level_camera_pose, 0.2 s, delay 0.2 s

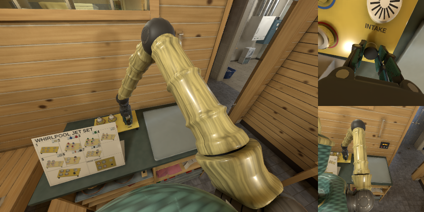R -255 661 598, -1 100 0, 96 1 28, 35. Base. Head -22 40. Camera 753, 0 64 77, 100 0 0
R436665400499600500596501528035 B500500500 E500500

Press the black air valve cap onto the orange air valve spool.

R436664400499600500596501528026 E501500
